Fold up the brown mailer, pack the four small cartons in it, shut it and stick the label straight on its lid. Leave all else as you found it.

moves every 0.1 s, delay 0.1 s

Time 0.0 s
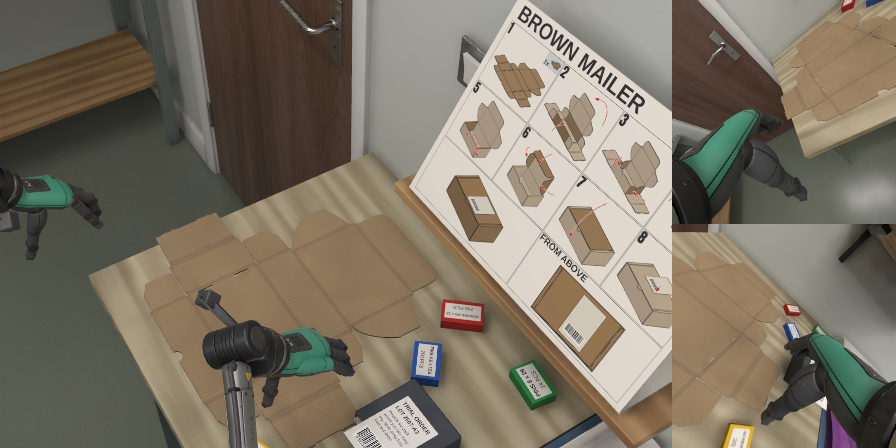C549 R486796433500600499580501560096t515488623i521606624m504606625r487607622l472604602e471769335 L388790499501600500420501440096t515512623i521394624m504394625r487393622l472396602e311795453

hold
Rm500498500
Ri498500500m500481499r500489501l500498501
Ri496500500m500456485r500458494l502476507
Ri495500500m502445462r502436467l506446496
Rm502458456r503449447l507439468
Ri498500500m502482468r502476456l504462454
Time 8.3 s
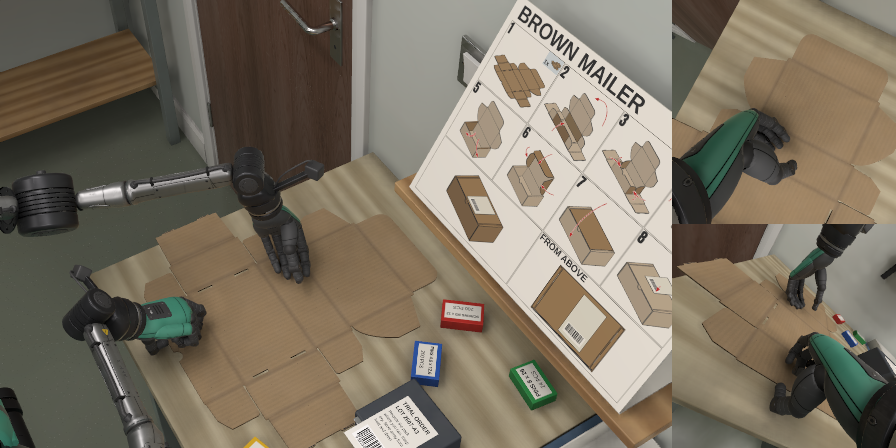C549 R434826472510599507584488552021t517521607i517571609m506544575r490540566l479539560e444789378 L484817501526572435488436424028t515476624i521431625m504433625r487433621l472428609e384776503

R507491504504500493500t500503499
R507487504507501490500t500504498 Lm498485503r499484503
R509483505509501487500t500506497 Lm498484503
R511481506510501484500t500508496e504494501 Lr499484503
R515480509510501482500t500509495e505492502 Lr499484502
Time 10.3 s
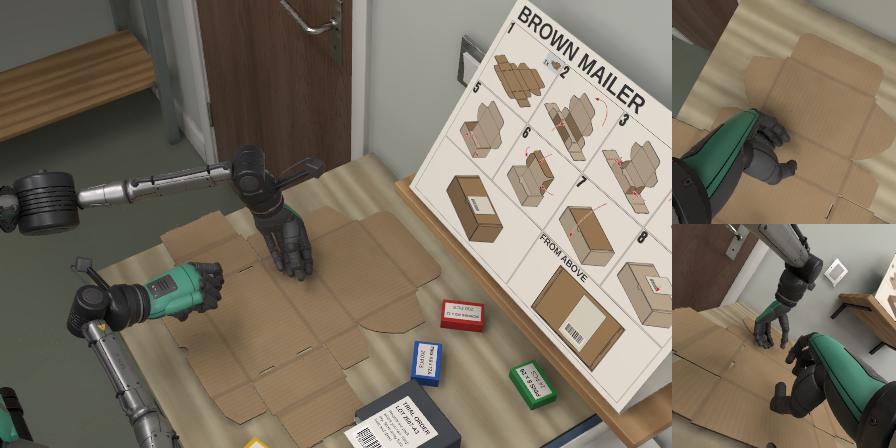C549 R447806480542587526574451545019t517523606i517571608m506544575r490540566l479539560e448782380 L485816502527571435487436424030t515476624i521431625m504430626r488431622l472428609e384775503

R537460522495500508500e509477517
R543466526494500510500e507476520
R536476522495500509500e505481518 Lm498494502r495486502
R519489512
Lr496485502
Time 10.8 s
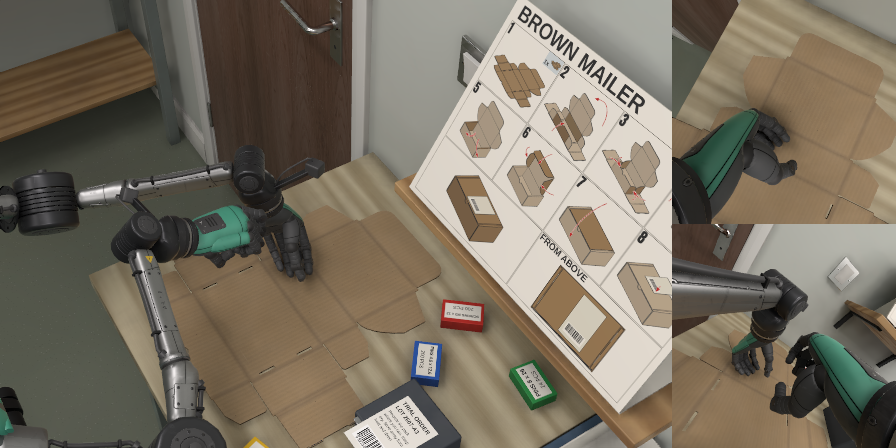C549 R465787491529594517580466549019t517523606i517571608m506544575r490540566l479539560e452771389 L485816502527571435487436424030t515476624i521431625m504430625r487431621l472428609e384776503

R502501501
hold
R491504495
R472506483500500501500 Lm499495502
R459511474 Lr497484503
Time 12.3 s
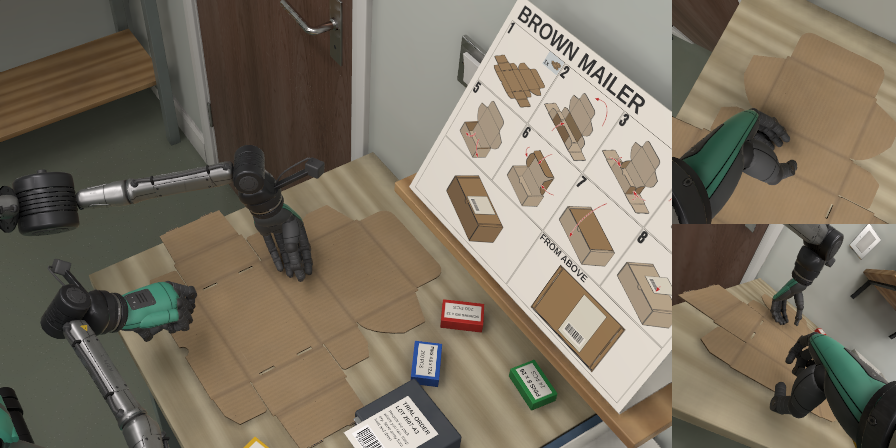C549 R432815471523596514582473550019t517523606i517571608m506544575r490540566l479539560e446786379 L485816502527571435487436424030t515476624i521431625m504431626r487431621l472428609e384776503

hold
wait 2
Lm498495502
R503501502 Lr496481503
hold
hold
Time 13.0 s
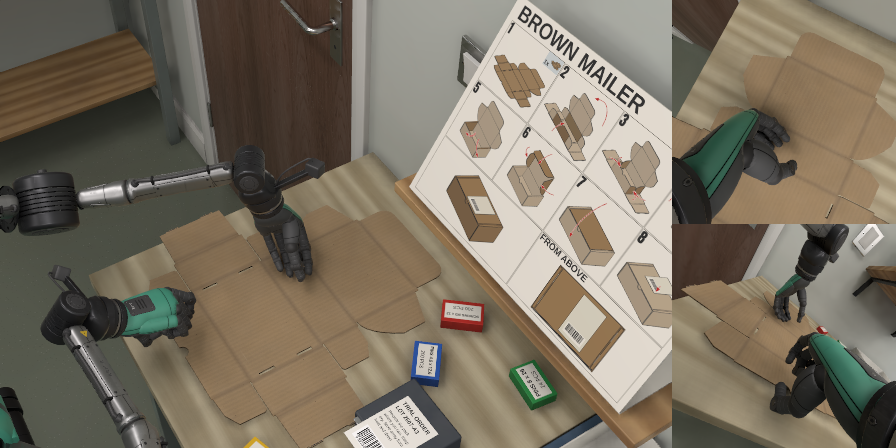C549 R432817471523596514582473550019t517523606i517571608m506544575r490540566l479539560e445786378 L485816502527571435487436424030t515476624i521431625m504431625r487431621l472428609e384775503

hold
R506508504495500507500 Lm499495501
R511516506491499514500
R511520506491499515500 Lr496481503
R509519505494499511500
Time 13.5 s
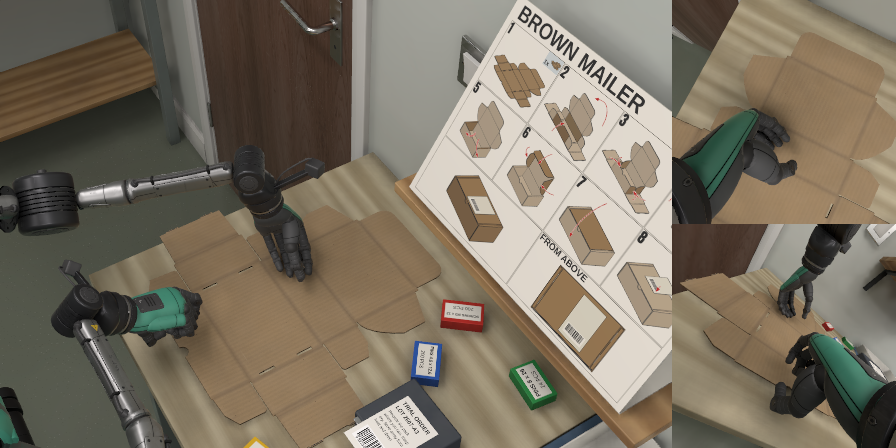C549 R434820472514599508584484552019t517523606i517571608m506544575r490540566l479539560e445786379 L485816502527571435487436424030t515476624i521431625m504431625r488431621l472428609e384775503

R505516503 Lr496480503
R503513501499500502500 Lm499495502
R501508500
hold
R501503501i500500501
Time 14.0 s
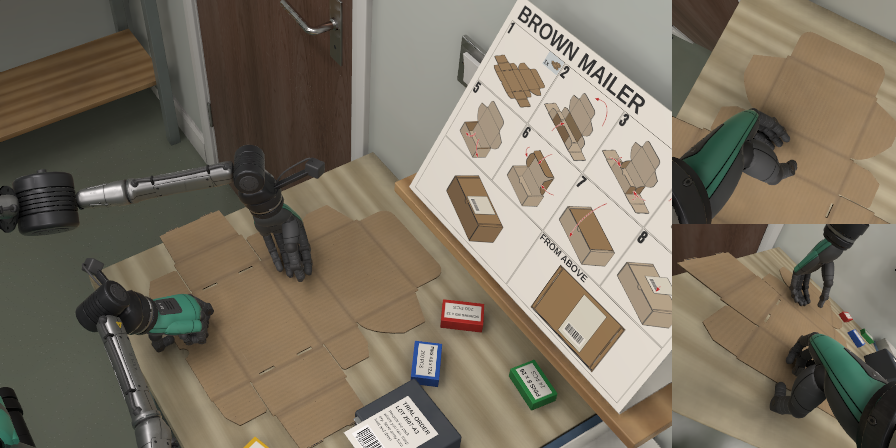C549 R435827473504600503585495553019t517523607i517571607m506544575r490540566l479539560e444788378 L485816502527571435487436424030t515476624i521431625m504430626r488431621l472428609e384775503

hold
R501503500500500500500
R502501501501500497500 L496517497m499496501r495480503
R504500501503500494500 L496516497
R507499503i500500501
R509500505502500497500e503496501 Lm499497500
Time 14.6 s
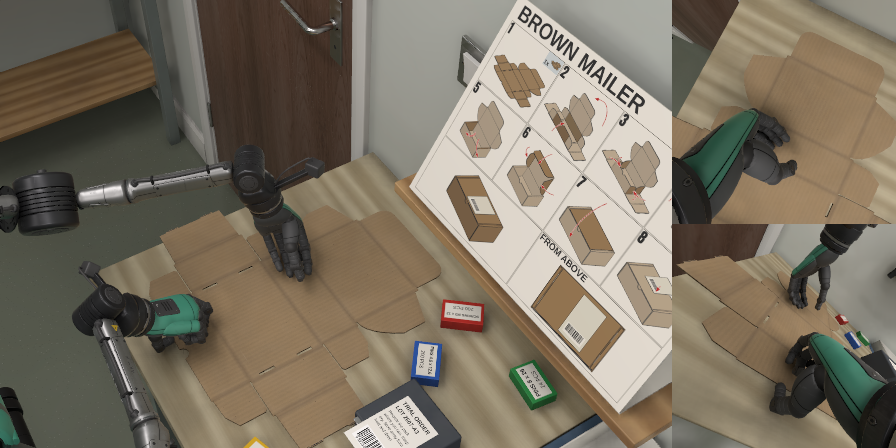C549 R436826473509599506584489553020t518522607i517571608m506544575r490540566l479539560e444788378 L485816502527571435487436424030t515476624i521431625m504429626r488430622l472428609e384776503

R509497505502500497500t499502499 L497517497
R508494504504501494500t499504498
R508489504506501491500 Lm499498500r494482502
R508486504507500488500t499507496 Lm499498500
R511482506509500485500t499509495
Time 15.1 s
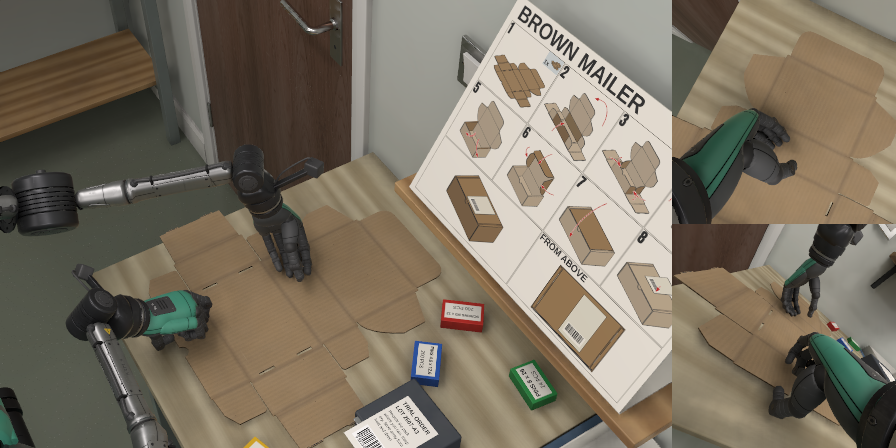C549 R437822474520597513582476552024t517517609i517571608m506544575r490540566l479539560e445787377 L484816502527571435487436424031t515476624i521431625m503429625r488429622l472428609e384776503

R514481507511501483500t499510495 Lm500499500r493482502
R519481510512501481500t500511495e504495501 Lr493483502
R518484510510501483500t500511496e504494501
R502494500503501495500t501508498e501498500
R479505487496500508500t501498502e497505498 Lm500498501
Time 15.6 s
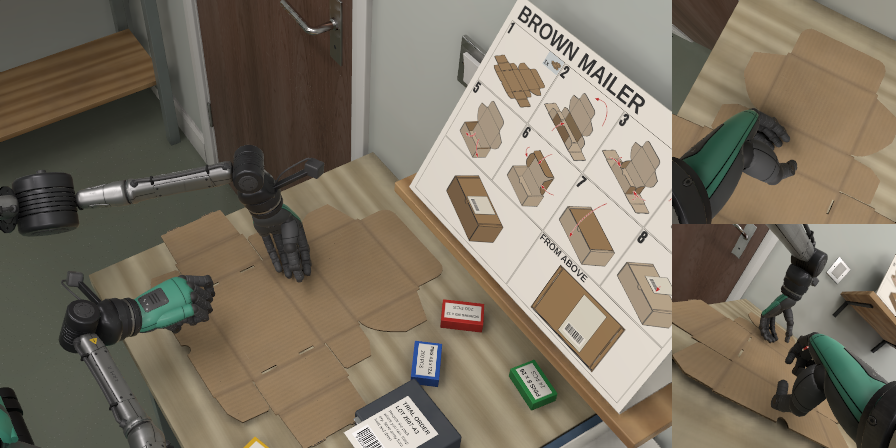C549 R443813477543586527573449546014t516528603i517571608m506544575r490540566l479539560e446785378 L484816502526571435487435425029t515476624i521431625m503432624r487432622l472428609e384776503

R475523484492500514500t501495503e494510496
R486535491492500513500e493511496 Lm500496502r495480503
R505527503e496504498 Lr496480502
R519509512500500500500e501498501 Lr496479502
R526492516505500492500e504494503 Lm501496501
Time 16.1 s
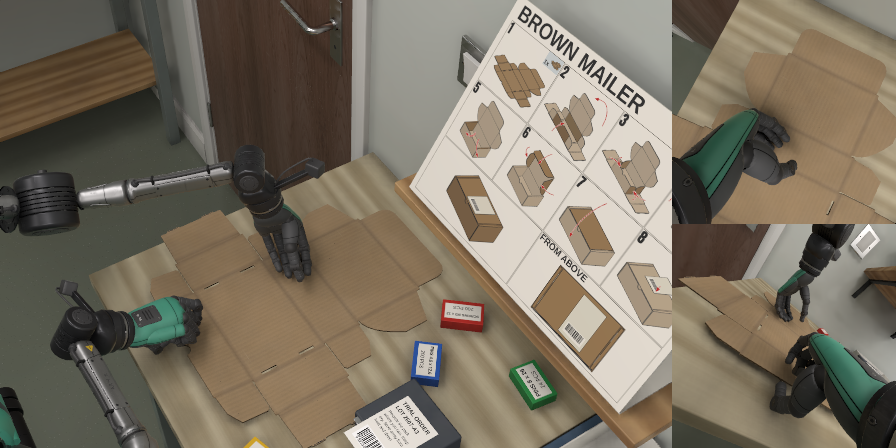C549 R437824474529594518580466550019t517523606i517571608m506544575r490540566l479539560e444788376 L484816502527571435488435425029t515476624i521431625m504432625r487432622l472428609e384776503

R526483516507500488500e505493504 Lr496479502
R528473516506501489500e507490505
R528466515504501493500t499504499e509487506 Lr496480502
R529460516e511483507 Lm499498500
R529458517500500500500t498504499e511481509
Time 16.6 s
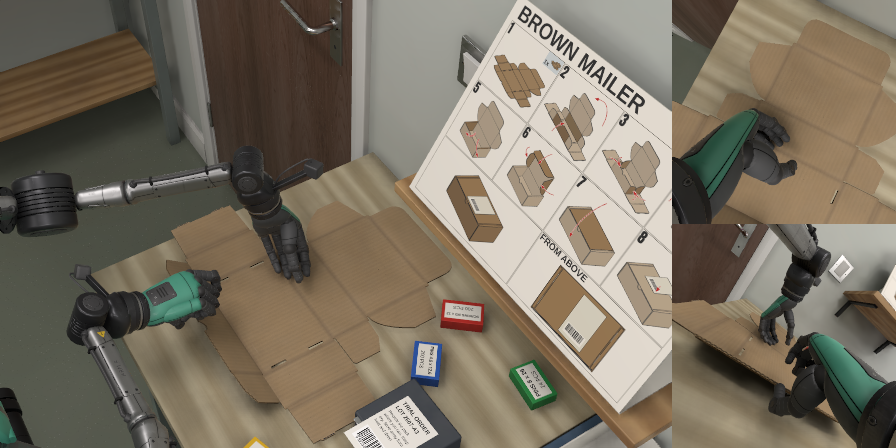C549 R446811479541588526574452547020t518521606i517570608m506544575r490540566l479539560e447784378 L484816501527571435488435425030t515476624i521431625m505431625r487430622l472428609e384776503

R532456519498500504500t498504500e511478513
R536458522496500507500e510477516 Lm499497501
R542462526495500509500e508476520
R544469526494500509500t499504499e506477522 Lm499497501
R531481518496500506500e503484516 Lr497479503
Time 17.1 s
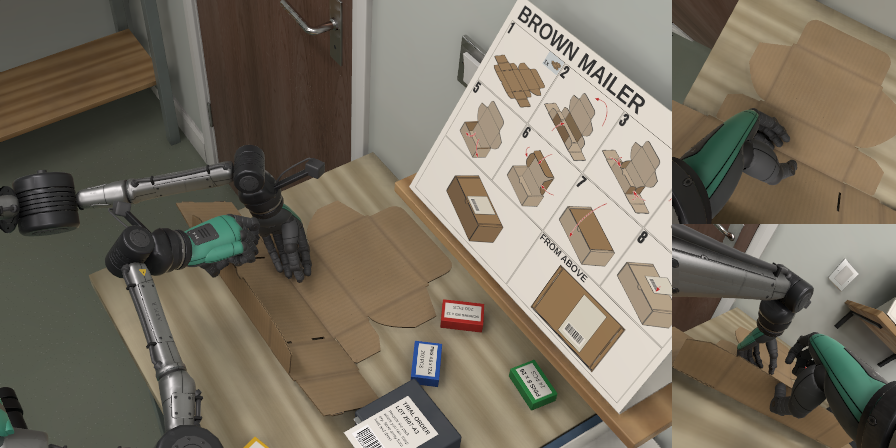C549 R465789491530593519579464550020t517522607i517570608m506544575r490540566l479539560e452771388 L485816502526571435488435425030t515476624i521431625m504431625r487431621l476430608e384775503

Rt499505499 Ll496498501
R504499502
Ll494497501
R501503500 Lm500496501l493496501
R489511492501500499500
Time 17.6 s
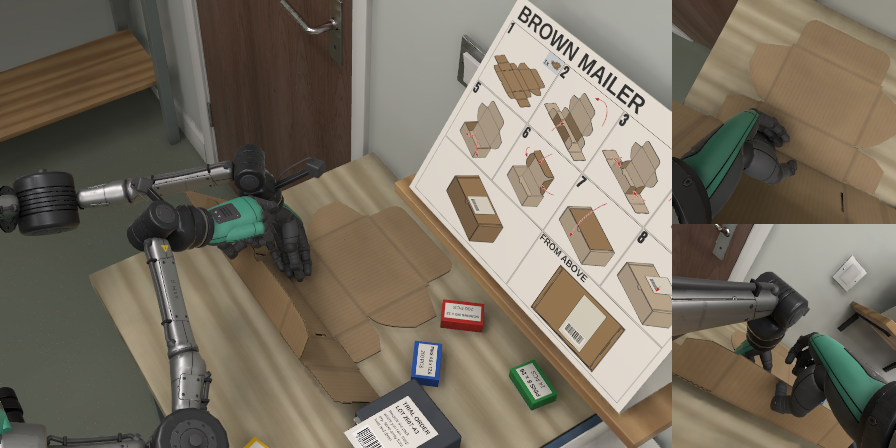C549 R467788493529594518580466550017t516525606i517570608m506544575r490540566l479539560e452770390 L485816502526571434487435425030t515476624i521431625m504431625r488431621l477430608e384775503

R476520484502500498500t500502500 Ll492495501
R471528481501500498500t500501500
R472532482e496516486 Ll492495501
R475536484500500499500t500499500e495515487 L498515499r496479502
R477538485e493516488 L497511499l493496501
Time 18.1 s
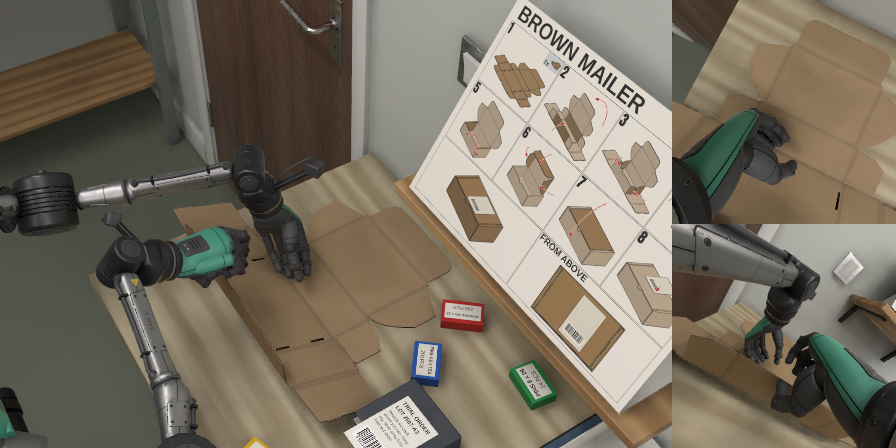C549 R453800484531593520578463550017t517525606i517570608m506544575r490540566l479539560e450777383 L484816501526571435488435425030t515476624i521431625m504431626r488430622l472427610e384776503

R479538486e492516489 L496496500497498501500r495479502l493497500
R480535487e492515491 L492483501l495499500
R482528490e493512493 L475482496m500501499r496485501l500501499
R485521492t500499500e494509495 L458490487m500503499l504503500
R490514494 L455498484r503514499l505503500
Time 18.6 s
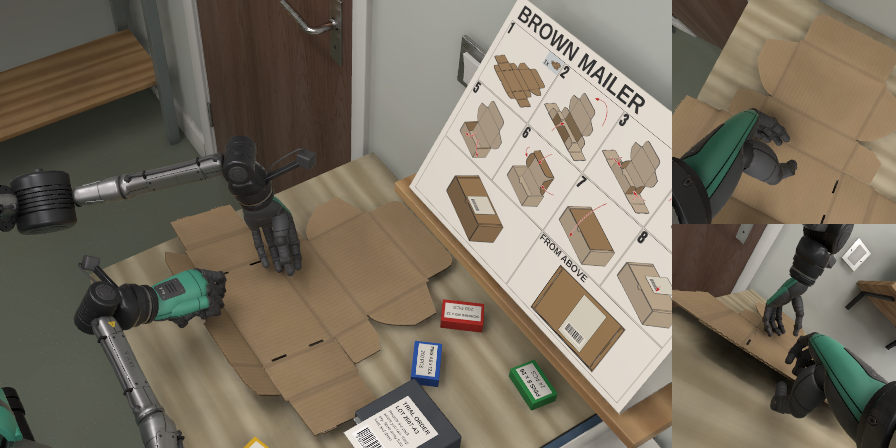C549 R445815478532593520578462550017t517524606i517570608m506544575r490540566l479539560e447783379 L478811500527570434490434426031t515476624i521431625m504428626r483410624l467426610e381778506

R494509496 L466503487r504518498l504502500
R498504498 L482514493r504516498
L494524497r502508498
L499524499e493506500
R501500501 L500519500500500500500r500501500
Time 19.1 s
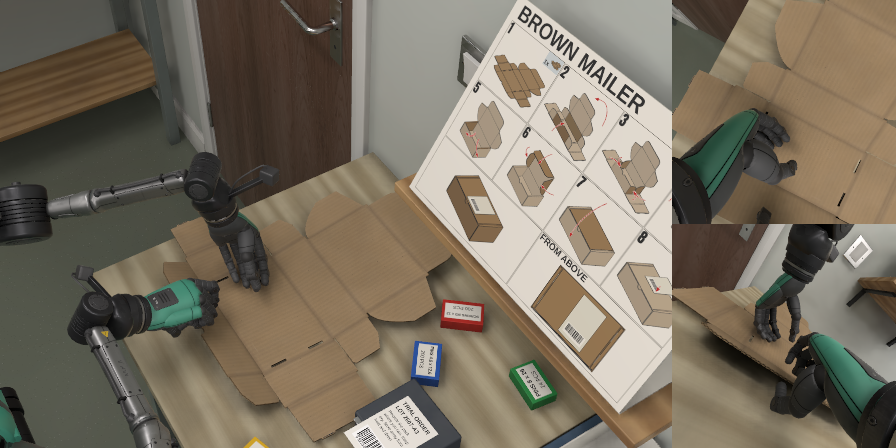C549 R443818477532593520578462550018t517523606i517570608m506544575r490540566l479539560e446785378 L466816496527570434489434426029t515476624i521431625m504433624r488432621l472428609e368789510

R508496505 L499516499
R516491510500502500500 Lm500494502r499494502
R523489512503507494500 Lm499491503r498492502
R524491513507513488500 Lm499490503r498491503l500499500
R524494512508516484500e494502524 Lm499488503r498489503
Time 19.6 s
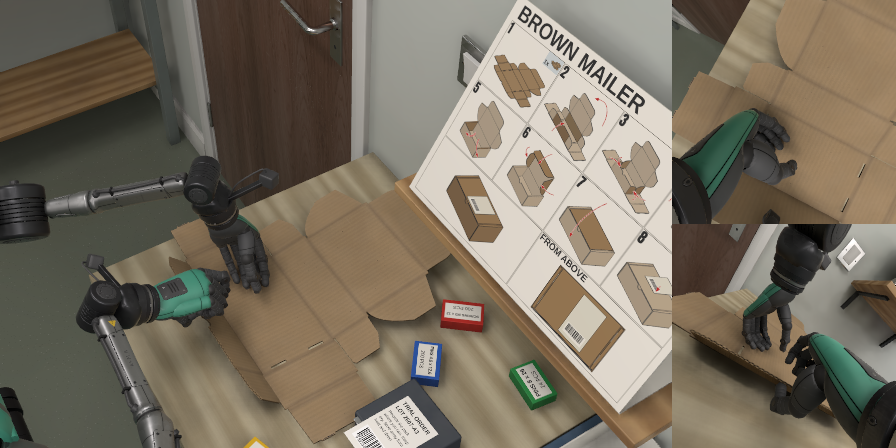C549 R450814481541589521579454541019t517523606i517570608m506544575r490540566l479539560e446785382 L466817497527571435489435425026t515476624i521431625m504437624r488436620l472429609e368789510

R524497512507517483500e492502528 Lm499487503r498488503
R526502513506518482500t500501500e489503531 Lm499487503r498488502
R525508513505517483500e487506531 Lm499486503r497488502
R517508509503510488500 Lm499486503r497487502
R507504503501503496500t500500501 Lm499485503r497487502
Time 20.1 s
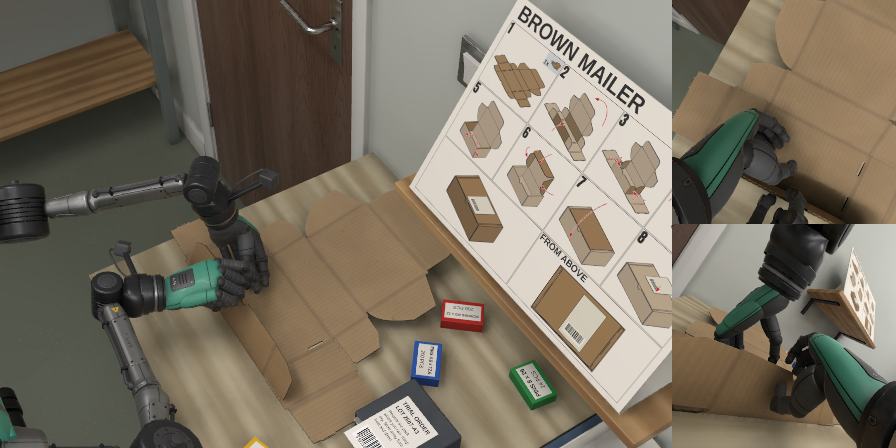C549 R460813486567572515571431515019t517523606i517570608m506544575r490540566l479539560e442786394 L466817496527571435489435424028t515476624i521431625m504435624r488434621l472428609e368789510

R494495495498494507500 Lm499484503r497486502
R483490489495486516500 Lm499484504r497485502
R475495486493482519500t500500501 Lm499483504
R472500485492481519500e511494468 Lr497485503
R469494484492483518500e510492474 Lm499484503r497485503
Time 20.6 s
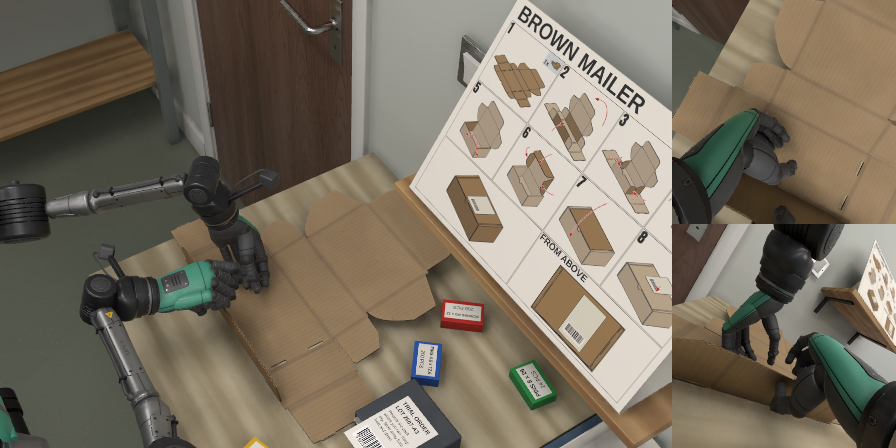C549 R452811482550584520578446532019t517523607i517570608m506544575r490540566l479539560e444786387 L466817496527571435489435424029t515476624i521431625m504433625r488433621l472428609e368789510

R470482484493485515500e509490481 Lm499483503r497484503
R480485490495491509500
R493494497t500500499 Lm499483502
R500500501499499501500 Lm499483502r497484502
Lr496483502
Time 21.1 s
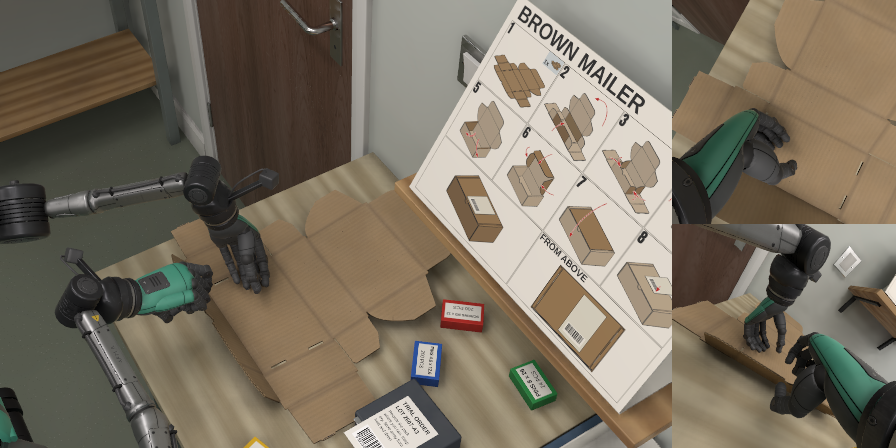C549 R441806476532593520578463549019t517523606i517570608m506544575r490540566l479539560e448783380 L466817496527571435489435425029t515476624i521431625m504432625r488432621l472428609e368789510

R503500500499498501500 L499513500t500502500i500498500m499480502r496480502l500498500
R510499494494485503500 L497501503t500508500i500492500m499473500r497475501l500492500
R517496487490471505500 L495488507t500513500i500487500m500468499r497469500l500489500
R521494481488464507500 L494482512498499500500t500517500i500483500m500465496r497463496l501487500
R520494480488464507500e510461448 L494481515498498499500t500518500i500482500m500467493r498466493l501487499
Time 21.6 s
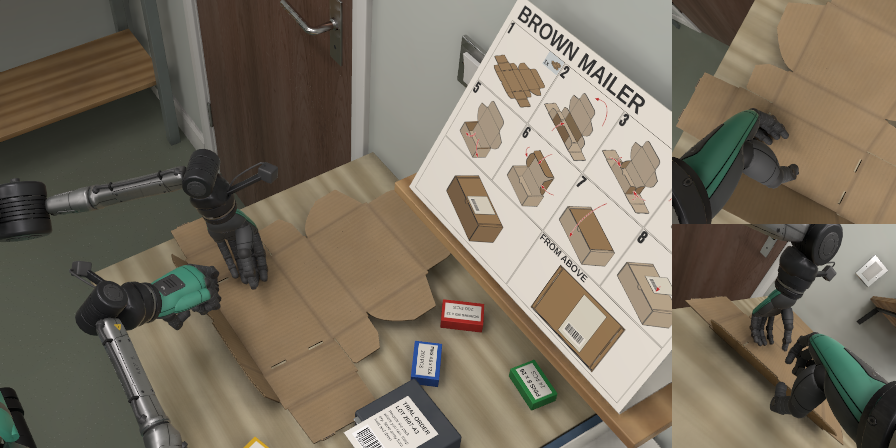C549 R446805471520597517560475576019t517523606i517570608m506544575r490540566l479539560e452775364 L465812498527570434490434426062t515487624i521418626m504402625r485406622l472416610e368788511

R521495480489466506500 L495484521497496498500t500513500m500487497r499474492
R523496480490469506500 L497487528496493497500m500509502r501490496l499493497
R524496480491472506500 L499489533494490496500m500518505r503511503l499495498
R525497479492476505500 L501491537494488496500m500515503r503521506
R525498479494480504500 L503493539493486496500r502519505
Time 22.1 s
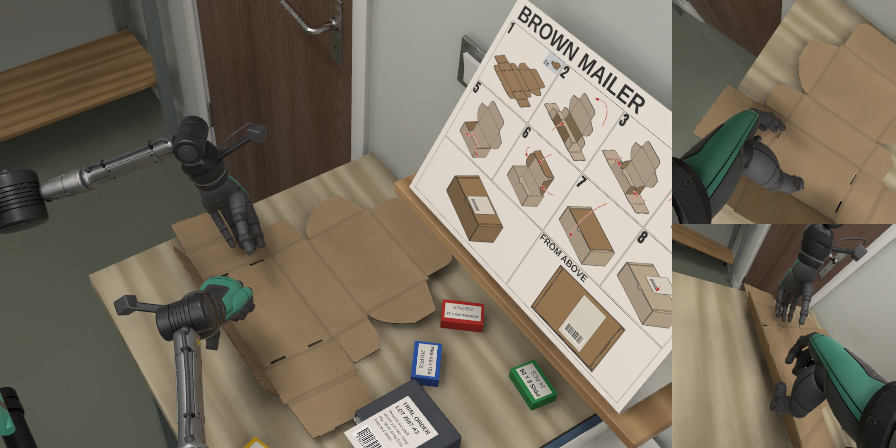C549 R456804462505600506518493598019t517523606i517570608m506544575r490540566l479539560e453762351 L464805510538564433495430429082t515500624i521406626m504401625r486390618l473407608e365787515

R524498479495484503500 L505495539493485495500
R524500478496489502500 L508497537493484495500
R525501477497493502500 L510499534494484496500
R527506476 L512500530494484496500
R527511476 L514502528494485496500
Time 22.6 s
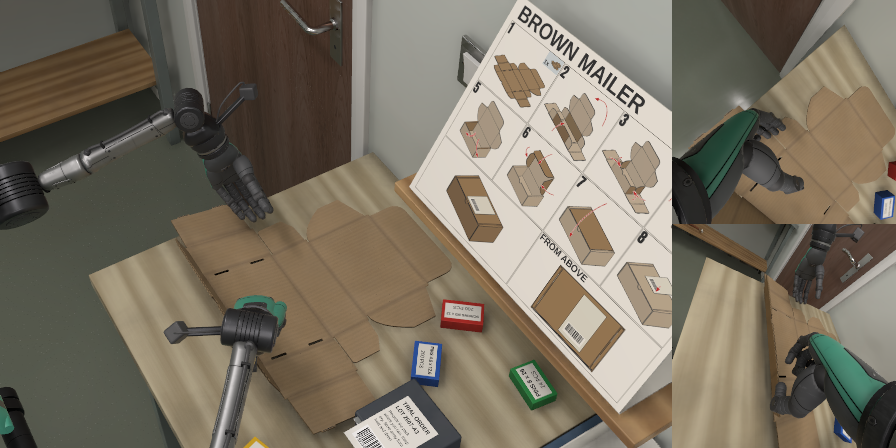C549 R468803450499600500497500600019t517523606i517570608m506544575r490540566l479539560e452758345 L469803529559553439507421439080t515501624i521406626m504405625r487405621l473406607e364785517

R528519476500500500500 L517504526493485495500
R530525476 L519505526493484495500e510491498
R532532476 L521508525493483495500e511490497
R531533477 L521507523494484495500
R520522484 L514506514496489497500
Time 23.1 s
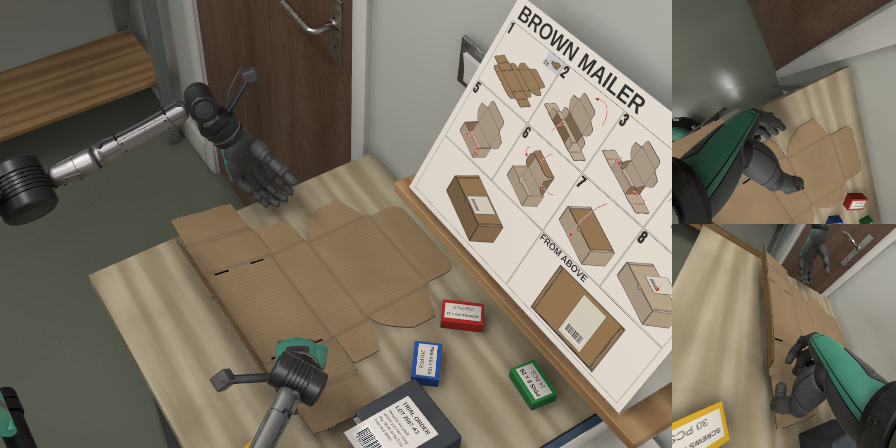C549 R484815438499600500496500600019t517523606i517570608m506544575r490540566l479539560e449760340 L479805543578540452515413453080t515501624i521406626m504405625r487405621l473406607e369781516

R508508494
L500500500
hold
hold
hold
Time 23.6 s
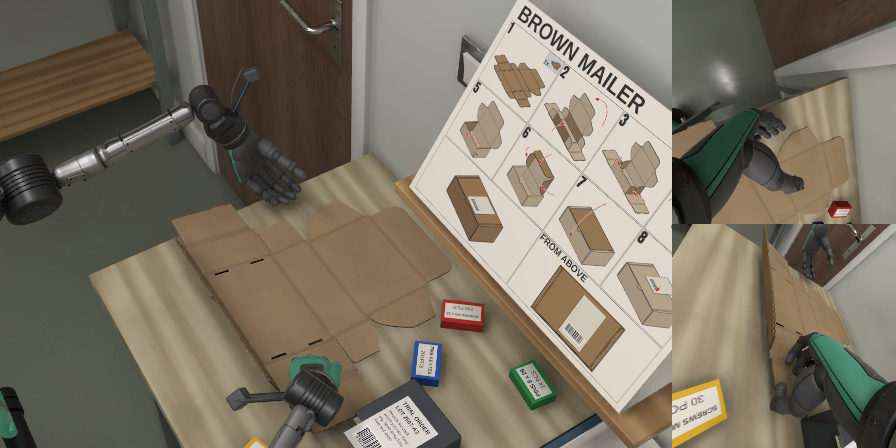C549 R487819435499600500496500600019t517523606i517570608m506544575r490540566l479539560e449761340 L481806546582538457517412456080t515501624i521406626m504405625r487405621l473406607e372779515

R499500499
hold
hold
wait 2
B505500500
B514500500
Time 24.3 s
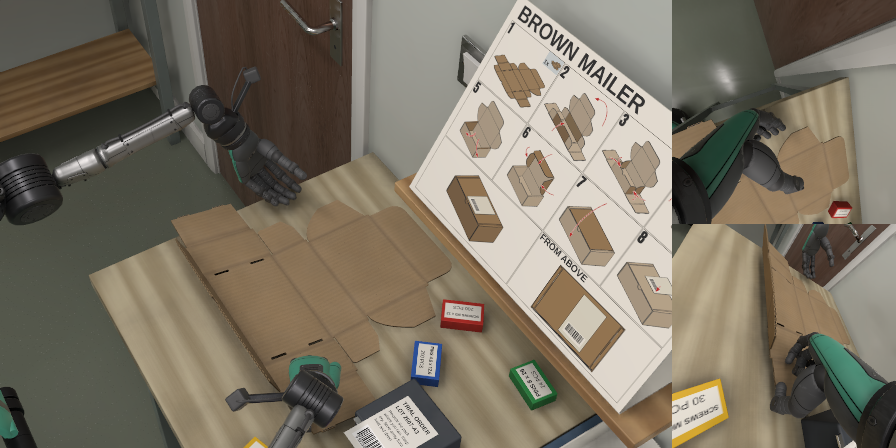C549 R487819435499600500496500600019t517523606i517570608m506544575r490540566l479539560e449761340 L481806546582538457517412456080t515501624i521406626m504405625r487405621l473406607e372779515

B521500500
B523500500
B519501500
hold
hold
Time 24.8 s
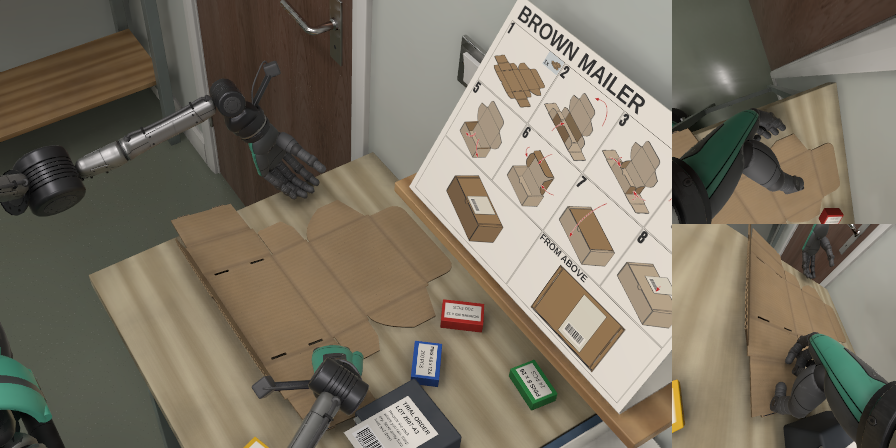C549 R496820441499600499496501600019t517523606i517570608m506544575r490540566l479539560e457761345 L490807552582538457517412456080t515501624i521406626m504405625r487405621l473406607e380779520

hold
hold
hold
hold
hold
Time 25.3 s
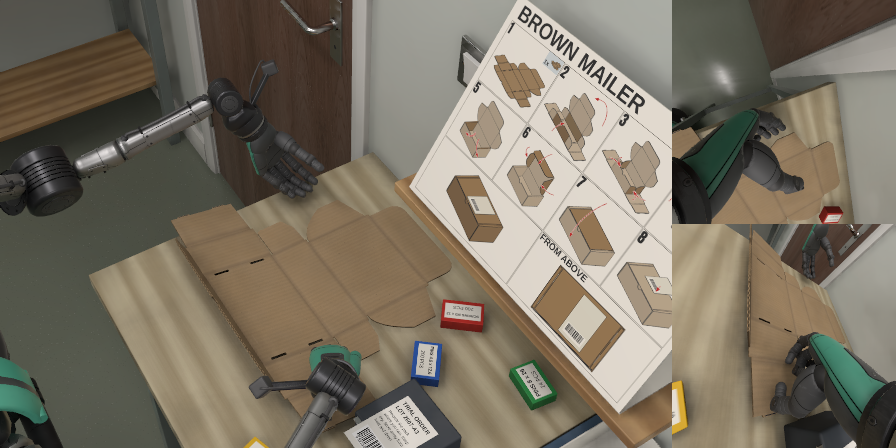C549 R495819440499600500496500600019t517523606i517570608m506544575r490540566l479539560e456761345 L489806551582538457517412456080t515501624i521406626m504405625r487405621l473406607e380779520

hold
hold
hold
R500500500
R500504500 L500501500
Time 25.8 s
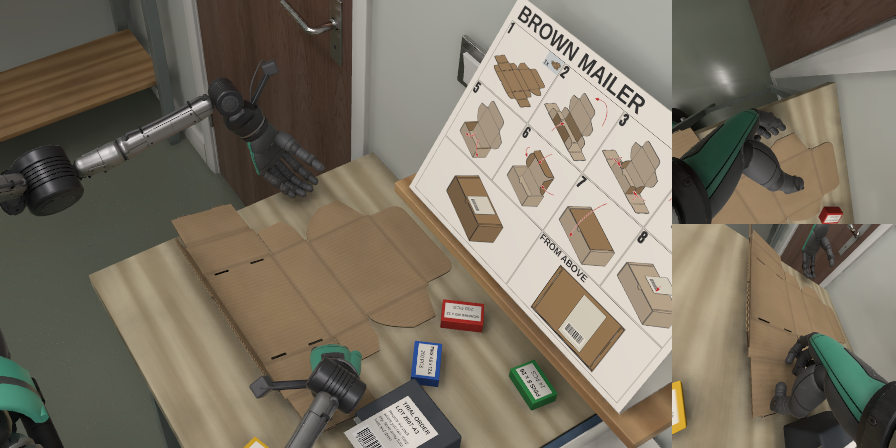C549 R495819440499600500496500600019t517523606i517570608m506544575r490540566l479539560e457761345 L489806551582538457517412456080t515501624i521406626m504405625r487405621l473406607e380779520

R498514500 L501503498
R498521500500501499500 L502505497
R499521500 L503506497
R500517500 L502505497
R499513500 L502505497
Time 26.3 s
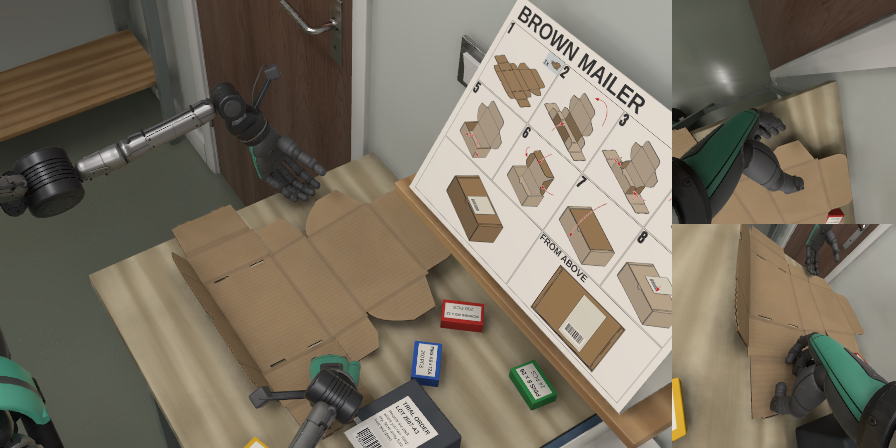C549 R494827440500600500497500600018t517523606i517570608m506544575r490540566l479539560e456764345 L490808550582538457517412456080t515501624i521406626m504405625r487405621l473406607e380780519

R499513499 L502504498500501500500
Rt500500501
Ri499501502 L502502500
Rt500500502
Ri499502503
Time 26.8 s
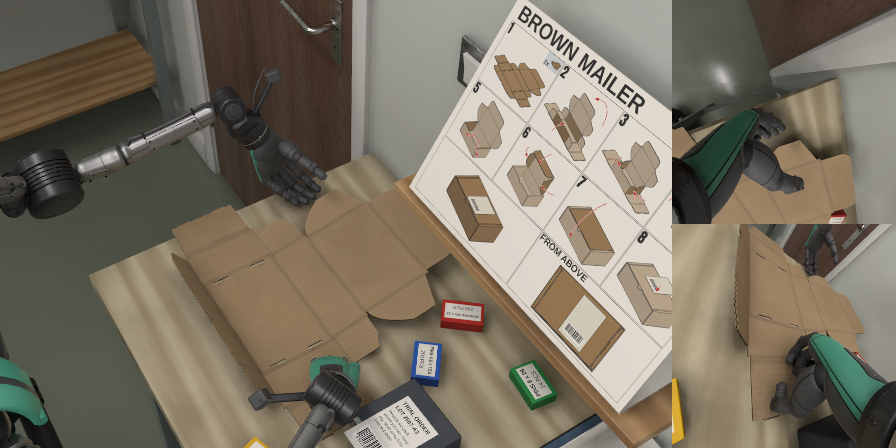C549 R494827440501600501498499600018t516524605i517570606m506544575r490540566l479539560e456764345 L490809549582537456516412456080t515501624i521406626m504405625r487405621l473406607e381780518

Rt501499503
hold
Rt501499503 L503501502
hold
Rt501499503i499503503 L503501501
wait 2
Ri499504504 L505502495
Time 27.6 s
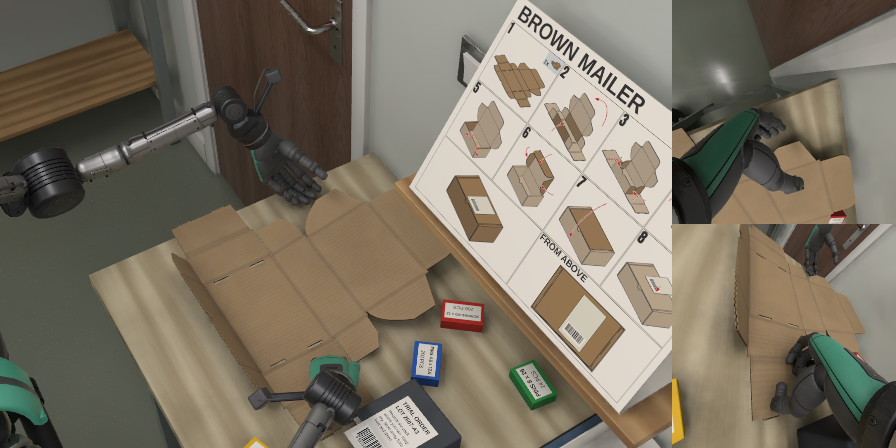C549 R494827440501600500498500600018t516524606i517570607m506544575r490540566l479539560e456764345 L491810549582537456516412456080t515501624i521406626m504405625r487405621l473406607e381779518

Rt501499504 L509503490
L511504486
L511502486
Rt501498503i498505504 L510502486
L508501488500500499500
